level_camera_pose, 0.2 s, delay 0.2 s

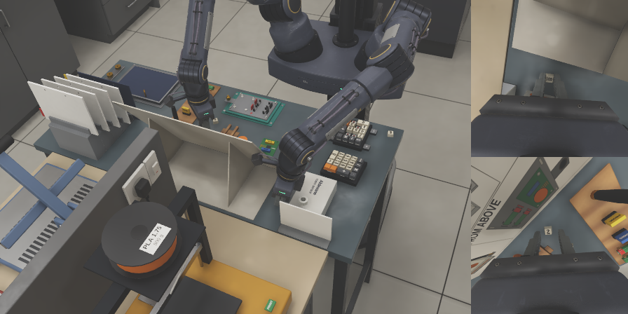R -211 1070 1132, 0 100 0, -40 0 92, 36. L 5 1090 850, -23 97 7, 29 0 96, 17. Camera 1106, -8 73 68, 99 11 0
R447767533500600500460500592036 L501773463477597507529500596017

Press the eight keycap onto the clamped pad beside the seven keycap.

L504763462477597507527500596011
